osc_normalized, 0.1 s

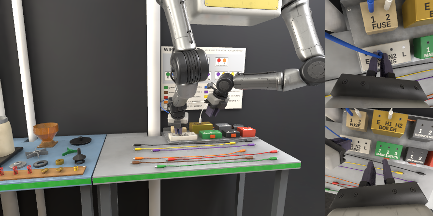R 177 -22 155, 45 16 -88, 33 -94 0, 21. L 225 131 59, 45 -17 -88, -35 -94 0, 11. Base. Camera -770 379 368, 97 -16 -19, -16 -99 0

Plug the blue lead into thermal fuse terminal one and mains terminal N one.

[0.000, 0.000, 0.000, 0.000, 0.000, 0.000, 0.56, 0.005, 0.001, 0.009, 0.000, 0.000, 0.000, 1.00, 0.000, 0.000, 0.000]
